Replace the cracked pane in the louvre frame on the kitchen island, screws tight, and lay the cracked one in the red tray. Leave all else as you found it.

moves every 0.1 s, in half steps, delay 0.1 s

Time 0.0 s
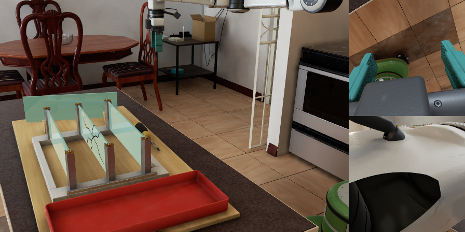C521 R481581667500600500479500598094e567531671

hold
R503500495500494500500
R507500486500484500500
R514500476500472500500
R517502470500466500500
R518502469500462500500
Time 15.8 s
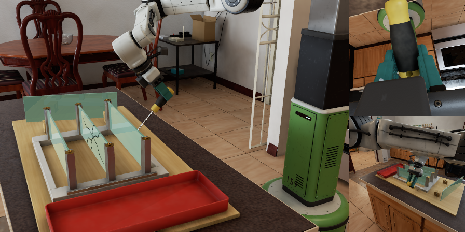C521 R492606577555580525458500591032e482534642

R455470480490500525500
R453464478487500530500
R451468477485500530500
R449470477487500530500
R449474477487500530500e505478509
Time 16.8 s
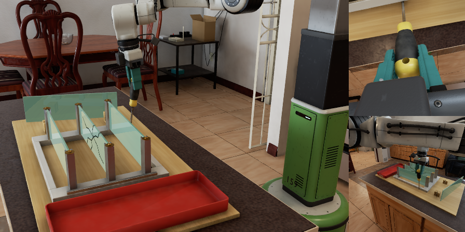C521 R465594565510599504458501591032e482527645

R472498487493502517500
R487508494
R496518497
R500522500
R502526500
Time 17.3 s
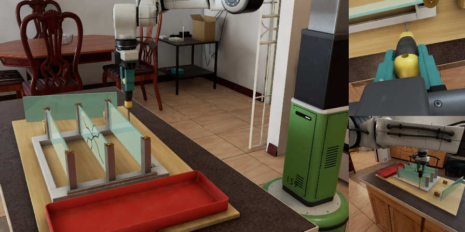C521 R460595562500600500458500591032e483529645

R502522500
hold
hold
hold
R511492506500500498490e505486509
R521476510500500498490
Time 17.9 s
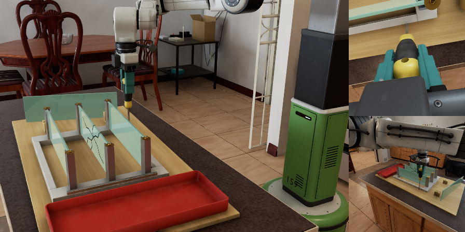C521 R460597562500600500458500591032e483531645

R524466512500500500490
R525468510
R515480509
R506492503
hold
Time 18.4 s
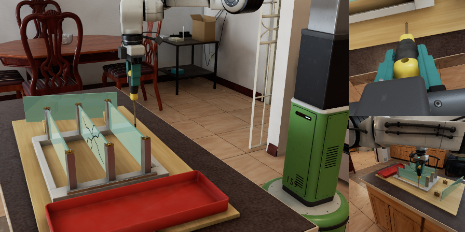C521 R465591565500600500458500591031e486526648

hold
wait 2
R500468500500518500500
R502434500500538500500
R502408500500552502500
R500396500500562502500e504426501
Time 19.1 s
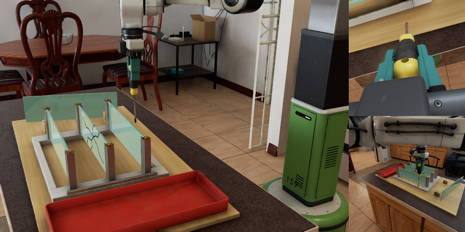C521 R465584565500600500471500596031e486522648

R496392499500570500500
R486398500502574500500
R449436491502578500500
R414474483500580500500
R394500480500580500500e467488456
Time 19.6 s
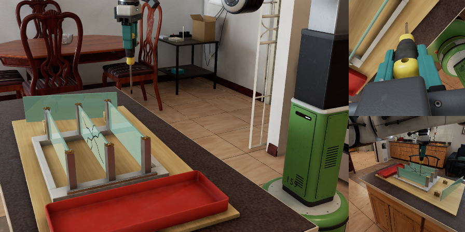C521 R461560564499600501533500594031e485504646

R392506479500578502500e466492451
R392508479500578502500e464496447
R392508481500578502500e463496441
R392508481502576502500
R399508483502570502500
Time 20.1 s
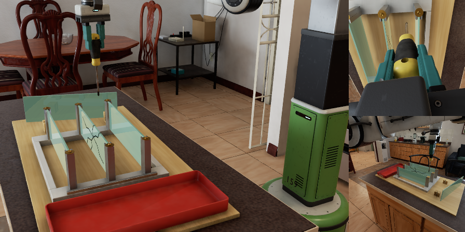C521 R436560559501600501584499555031e476502633

R421512486500554502500
R449512491500536502500
R474508496500518502500
hold
hold
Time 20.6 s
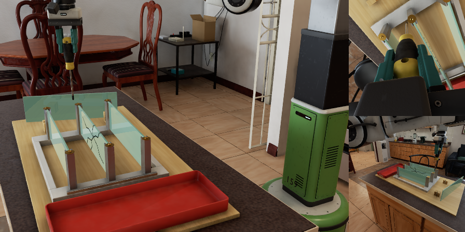C521 R416563555501600501600499508031e470505621

hold
hold
R510502504
R519506505
R521506506502500498500
R520506503e505492507
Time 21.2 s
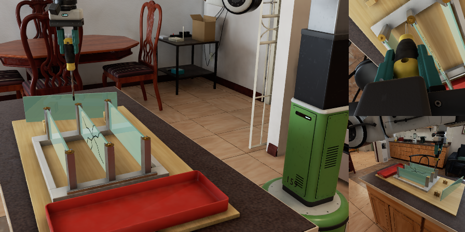C521 R417564556500600501600500508031e471505623

R512508502
R504510503
R500512500
R500510500498492500500
R500510500498454500500
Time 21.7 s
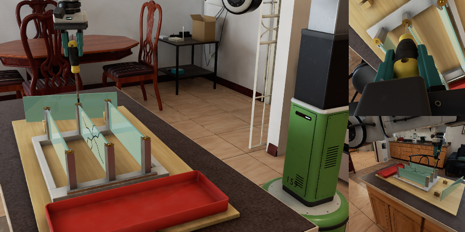C521 R420566556501600502600499508031e471505624

R500510500498412500500e499518506
R500510498498390500500e499514504
R500510500498392500500
R500510500498430500500
hold
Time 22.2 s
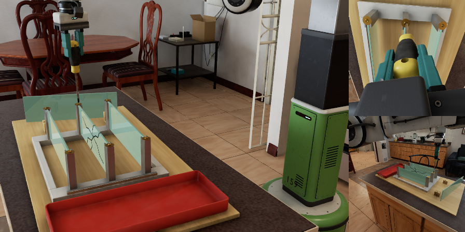C521 R420566556500600502577498564031e471507624

hold
hold
R500484498
R498462498500508502500
R492464499500542502500e501472492
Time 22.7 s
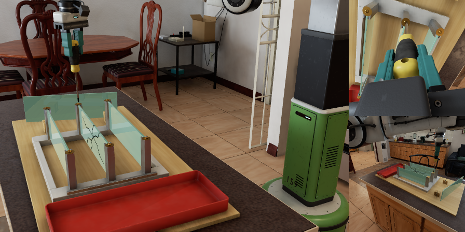C521 R419564556500600501562499578031e471508625

R486488498500578500500e498480487
R482504497500592500500e494492485
R484506497500588500500e494494485
R490508498500568500500e496496489
R492510499500546502500
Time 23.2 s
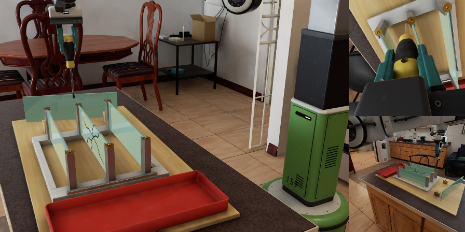C521 R416562556501600501598499522031e470503622

R496506499500522502500
R500502500
R502498500500500500500
hold
R502500500
R510502500
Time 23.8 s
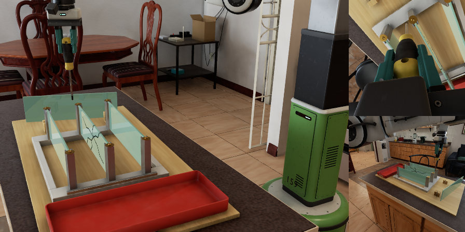C521 R415563556500600501600500507031e470503621

R520506501
R522506504
R520506503
R512506502
R504508501
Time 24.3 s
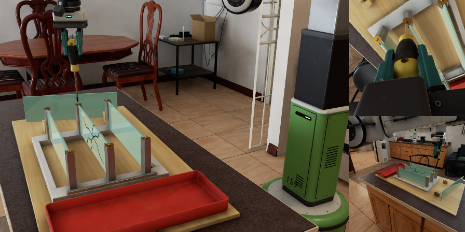C521 R419565556500600501600500508031e471504624

R500510500
R500510500500494500500
R502506500500454498500e500504500
R502506500500412498500
R502506500500390498500
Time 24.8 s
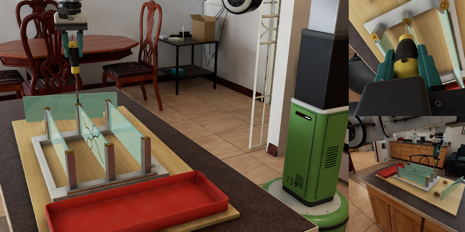C521 R420566556500600501598500520031e471505624

R502504502500384498500e499516504
R502504502500384498500
R502504500500382498500e500510502
R500504500500382498500
R500504500500392498500
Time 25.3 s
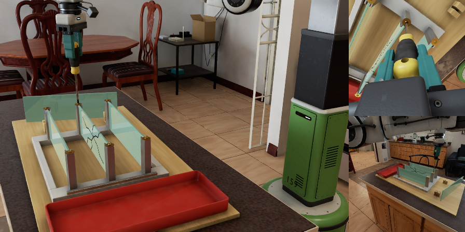C521 R420567556499600501524500597031e471509625

R502504500500432498500
R502504500500472500500
hold
hold
R500504500500456498500e500500500
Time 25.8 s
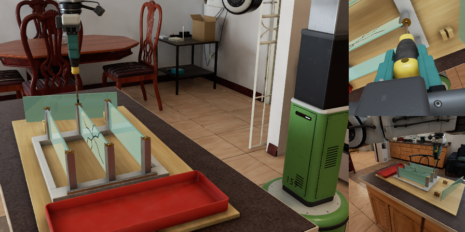C521 R420567556499600500483500599031e471511625

R500504500500412498500
R502504500500392498500e500506500
R502504500500390500500
R502504500498390500500
R500504500500390498500e498508498
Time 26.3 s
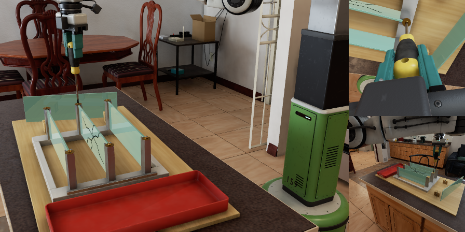C521 R420567556499600500418500557031e471512626

R500504500500390498500
R502504500500390500500e498510500
R502504500498390500500
R502504500498390498500e500506500
R502504500500390498500
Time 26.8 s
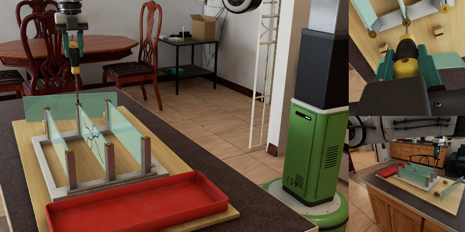C521 R420567556500600499407500462031e471515626

R502504500500390498500
R502504500500390498500e498508498
R502504500498390498500
R502504500498390498500e498504498
R502504500500390498500
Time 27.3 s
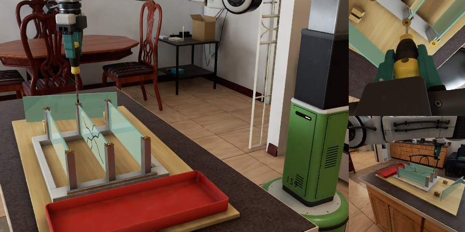C521 R420566556501600500471500404031e470516625

R502504500500390498500e498506498
R502504500500390498500
R502504500498390498500e500504498
R502504500500398498500
R502504500500434498500
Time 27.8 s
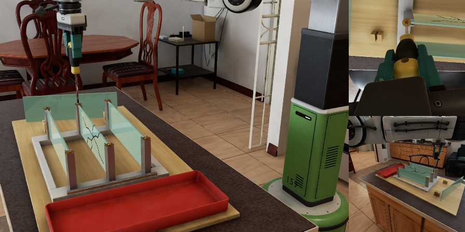C521 R420566556501600501572500430031e470517625

hold
R502504500500496498500
hold
R502502500500504498500
R502496500500516498500
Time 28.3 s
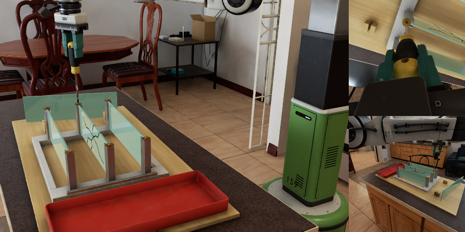C521 R420566556500600501584500446031e470518625

R502490500500536498500
R502488500500570498500e500482498
R500492500500598500500
R500496500502612500500
R500498500502614500500e502490502
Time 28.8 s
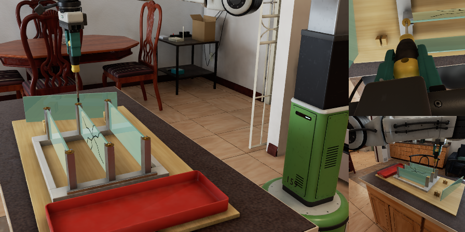C521 R420565556501600500542500409031e470516624

R500500500502614500500
R500500500502614502500
R502500500500616500500e503492505
R500498500500616500500
R500498500500614500500
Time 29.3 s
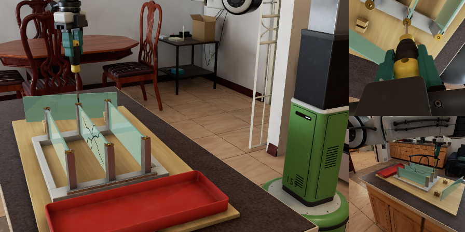C521 R420565556501600500442501418031e470514625

R500498500502614500500e502490502
R500498500502614500500
R500498500502616500500e502484500
R500500500500616500500
R500496500500614502500
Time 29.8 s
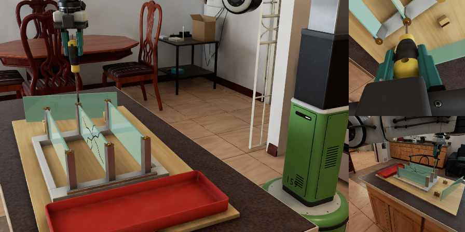C521 R420565556501600500400501498031e471512625

R502498500500614500500e502486500
R502500500502616500500
R500498500502616500500
R500500500500614500500e500486498
R500500500500614500500
